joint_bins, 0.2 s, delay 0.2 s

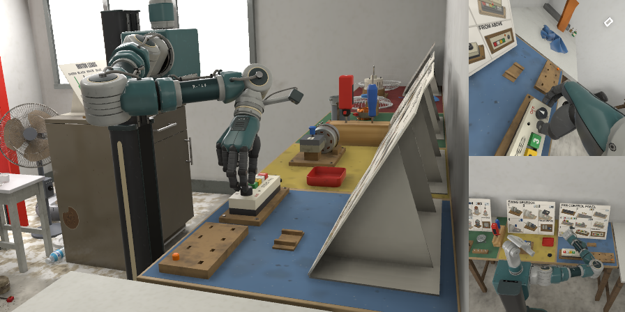R joints 56 70 -60 111 47 -115 123, 456 -409 76, 1 -1 -100, -5 -100 1, 38, tips 15 20 124, 24 73 125, 6 74 125, -10 41 64, -22 40 58. Torso joints 631. Camera 824 -1332 383, -38 89 -24, 92 38 -6

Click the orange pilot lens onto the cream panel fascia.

128 128 128 128 128 127 127 103 128 128 128 128 128 128 128 128 128 128 127 128 128 128 129 128
